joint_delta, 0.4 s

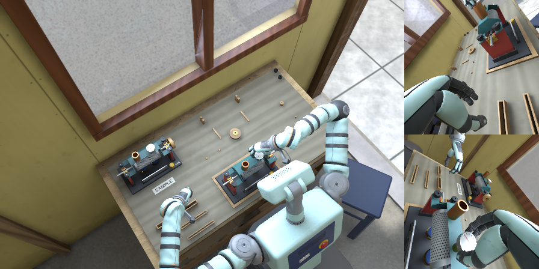R joints 120 69 -51 130 128 -94 78, 413 -55 206, -1 1 -100, 70 72 0, 29, tips 12 18 104, 21 60 105, 6 60 105. L joints 101 119 -65 128 145 -67 -1, 440 292 134, 0 0 -100, -62 79 0, 29, tips 13 -19 104, 20 -60 106, 6 -60 106. Torso joints 87. Base. Camera 45 435 1609, 37 -22 -90, -55 -83 -3

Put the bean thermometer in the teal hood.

R486500497513481510503485t501514497i499494499m500493498 L500500500500500500500501t500500500i500500500 B500500500
